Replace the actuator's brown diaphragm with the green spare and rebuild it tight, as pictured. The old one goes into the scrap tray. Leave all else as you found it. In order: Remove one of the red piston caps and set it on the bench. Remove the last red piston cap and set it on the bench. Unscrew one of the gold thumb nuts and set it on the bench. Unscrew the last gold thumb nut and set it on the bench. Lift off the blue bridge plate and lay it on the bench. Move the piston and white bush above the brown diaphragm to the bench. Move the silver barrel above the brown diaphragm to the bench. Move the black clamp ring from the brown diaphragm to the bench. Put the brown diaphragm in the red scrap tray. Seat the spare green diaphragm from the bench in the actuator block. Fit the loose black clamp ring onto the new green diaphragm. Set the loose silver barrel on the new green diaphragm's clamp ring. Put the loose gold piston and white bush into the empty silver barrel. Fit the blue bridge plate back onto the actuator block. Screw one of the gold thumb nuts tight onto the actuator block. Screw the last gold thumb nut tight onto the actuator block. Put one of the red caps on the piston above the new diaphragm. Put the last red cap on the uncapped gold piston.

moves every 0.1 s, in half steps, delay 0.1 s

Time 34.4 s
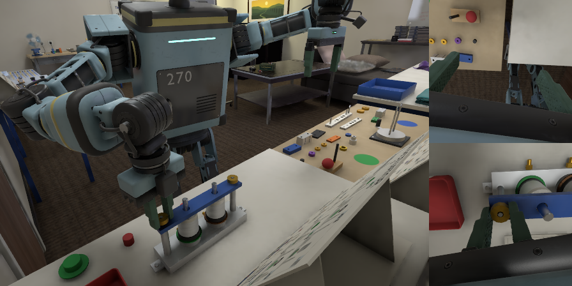C527 R469589340500600500553500585024e401541375 L580540442501600499414500449110e603501515

R498498501500382500500
R498498501500380500500
R498498501500380500500
R498498501499382498500e495486498
R498498501499382498500
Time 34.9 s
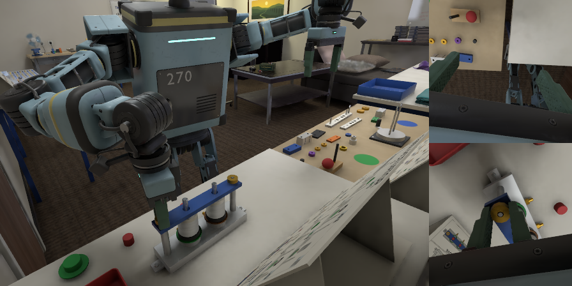C527 R469589340500600500447500585024e400539374 L580540442501600499414500449110e603501515

R498498501500382500500
R498498501498382501500
R498498501498384501500
R498498501500390500512
R500498500500428500500
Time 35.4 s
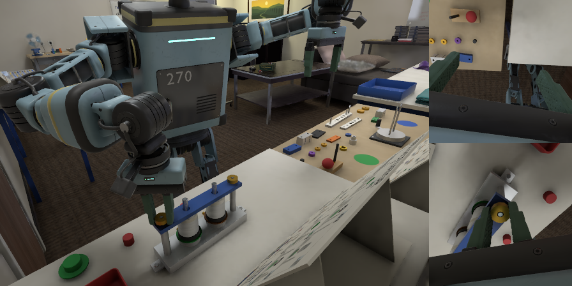C527 R469589340500600500400500490024e400536374 L580540442501600499414500449110e603501515

Re497492499
R500500500500496500500
R500500500500506500500
R500500500500544500500
R500500500500588500500
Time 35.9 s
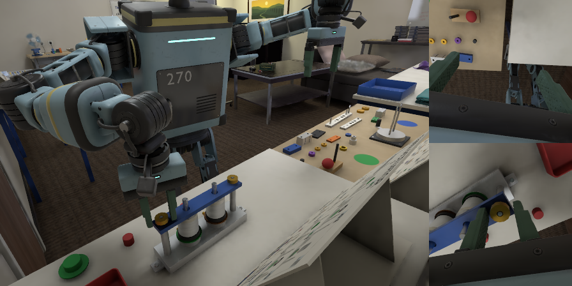C527 R469589340500600500408500461036e399535374 L580540442501600499414500449110e603501515

R500500500500610500500
R500500500500616500500
R500500500500616500500e500502500
R500502500500616500500
R500500500500616500500
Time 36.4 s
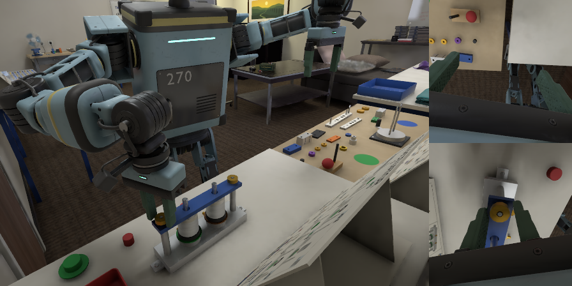C527 R469589340500600500416500554036e400537374 L580540442501600499414500449110e603501515

R500500500500616500500
R500500500500614500500
R500500500502614499500e503506501
R500500500500616500500
R500500500500616500500
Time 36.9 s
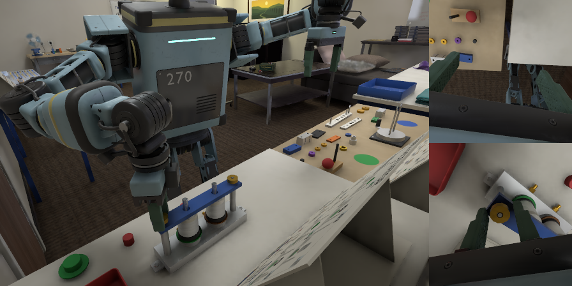C527 R469589340500600500509500600036e400540374 L580540442501600499414500449110e603501515

R500502500500616500500
R500500500500616500500e503506501
R500500500500614500500
R500500500500614500500
R500500500502616499500
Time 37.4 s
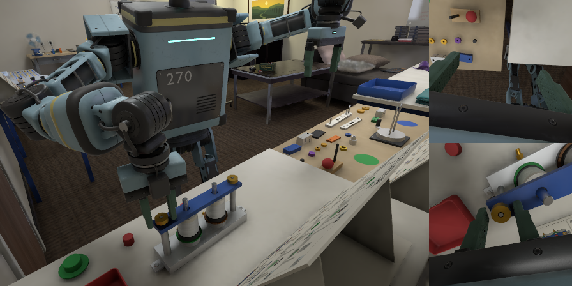C527 R469589340500600499592500538036e401542375 L580540442501600499414500449110e603501515

R500500500502616499500
R500500500500616500500e501508504
R500500500500616500500
R500500500500616500500
R500502500500616500500
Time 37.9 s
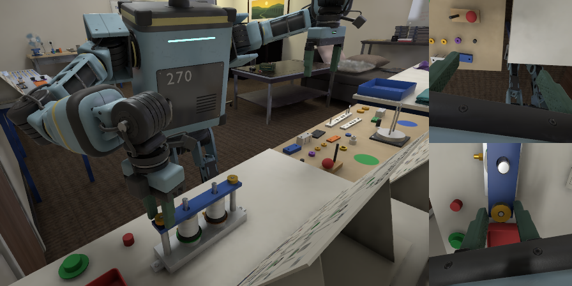C527 R469589340500600500577500436036e402545376 L580540442501600499414500449110e603500515

R500500500500616500500
R500498500500610500500e503510503
R500502500500572500500
R500500500
R500500500500504500500
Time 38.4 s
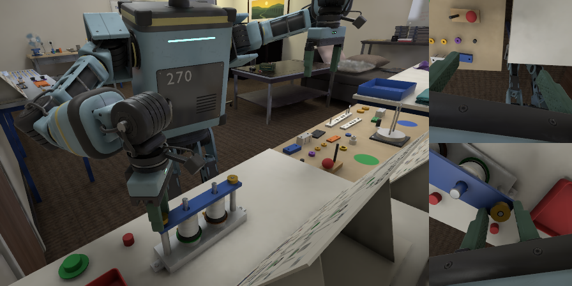C527 R469589340500600500491500400036e403549377 L580540442501600499414500449110e603501515

hold
R500500500500500500464
hold
hold
hold
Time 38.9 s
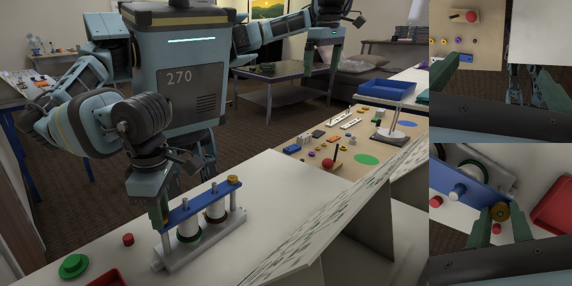C527 R469589340500600500489500401026e403549377 L580540442501600499414500449110e603501515

R500500500500494500500
R500500500500454500500
R500500500500408500500
R500500500500386500500
R501500502500382500500e493482494
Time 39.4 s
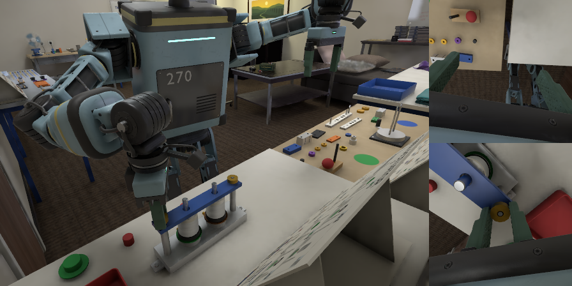C527 R469589340500600500524500403026e403548377 L580540442501600499414500449110e603501515

R501500502500382500500
R501500502500382500500
R501500502500380500500
R499500503500380500500
R499500503500382500500e494484496
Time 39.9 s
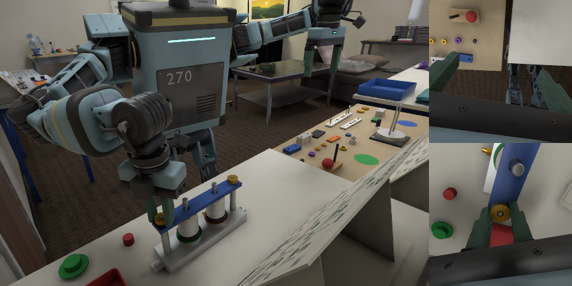C527 R469589339500600500598500479026e402544376 L580540442501600499414500449110e603501515

R499500503500382500500
R499500503500382500500
R499500503500382500500
R497500503500380500500
R496500501500380500500e495484498
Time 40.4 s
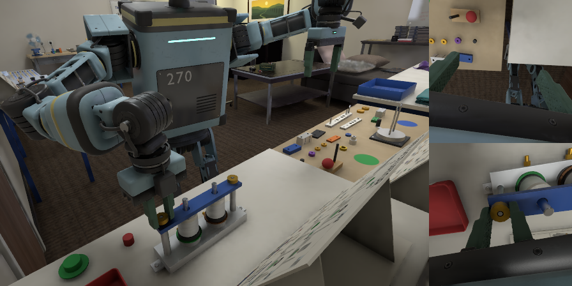C527 R470589339500600500562500579026e401541375 L580540442501600499414500449110e603501515

R496500501500380500500
R496500501500382500500
R496500501501382502500
R496500501500382500500
R497500499500380500500
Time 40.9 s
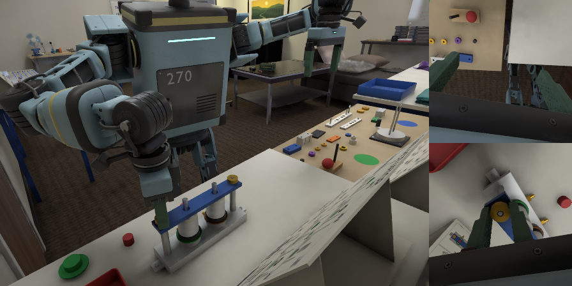C527 R470589340500600500456500590026e400539374 L580540442501600499414500449110e603501515

R497500499498380501500e497486497
R497500499498382501500
R497500499500388500510
R497500499500426500500
R499500498498472501500
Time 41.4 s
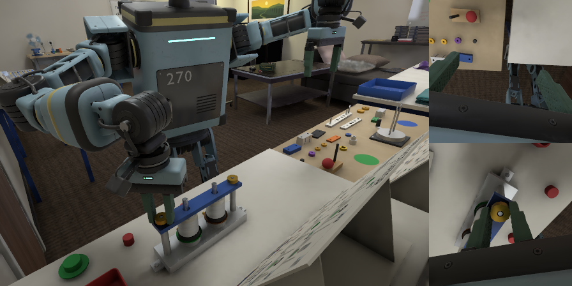C527 R469589340500600500400500501027e400536374 L580540443501600499414500449110e603501515

hold
R501498502500504500500
R500500500500542500500
R500500500500588500500
R500500500500610500500e500502500
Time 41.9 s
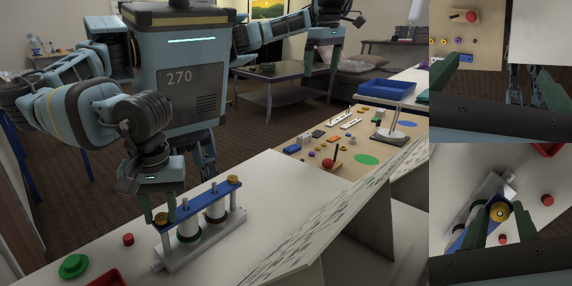C527 R469589340500600499400500501036e400536374 L580540443501600499414500449110e603501515

R500500500500612500500
R500500500500614500500
R500500500500614500500
R500500500500614500500
R500500500500614500500e501506502
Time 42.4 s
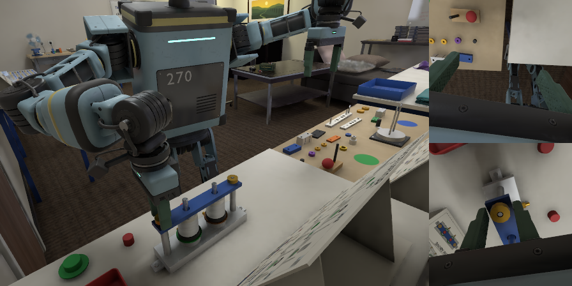C527 R469589340500600500452500588036e400538374 L580540443501600499414500449110e603501515

R501500502500614500500
R500502500500612500500
R500502500500612500500
R500500500500614500500e503506501
R501500502502614499500
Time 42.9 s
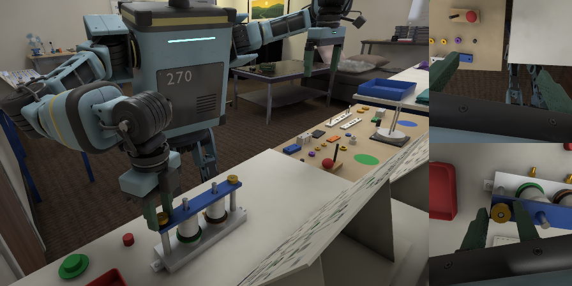C527 R469589340500600500554500584036e400541375 L580540442501600499414500449110e603501515

R500500500500612500500
R500500500500612500500
R500500500500614500500
R500500500500614500500e501508502
R500500500500612500500
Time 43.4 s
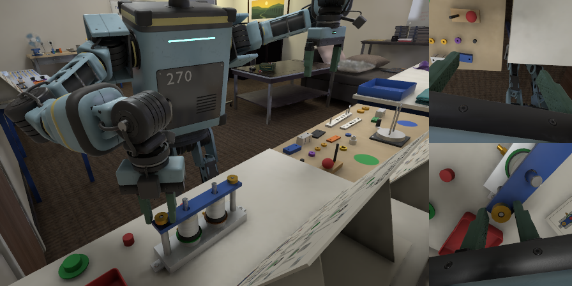C527 R469589340500600500600500493036e401544376 L580540442501600499414500449110e603501515

R500500500500614500500
R500500500500614500500
R502500499500612500500e503510503
R500502500500608500500
R500500500500572500500
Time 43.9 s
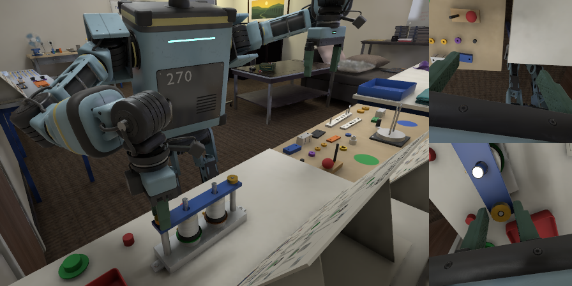C527 R469589340500600500551500414036e402547376 L580540442501600499414500449110e603501515

R500500500500526500500
hold
hold
R500500500500500500464
hold
